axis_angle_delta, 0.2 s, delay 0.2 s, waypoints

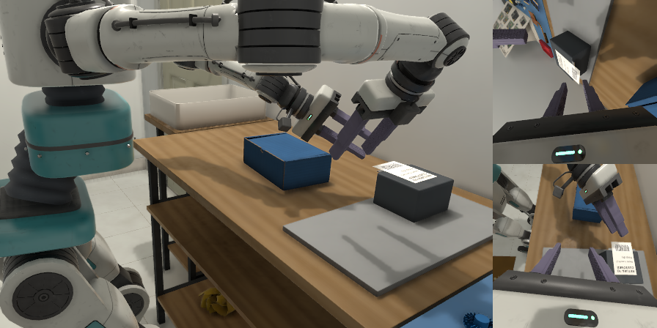R 506 -312 947, -1 58 -82, 100 1 0, 70. L 638 -214 907, 72 -50 -49, -16 56 -81, 40. Base. Camera -17 -884 1189, 43 83 -35, 89 -45 3

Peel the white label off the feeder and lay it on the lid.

right position: -0.1 0.0 -0.1
left position: 3.5 -2.4 -2.4
base: 0.0 0.0 0.0
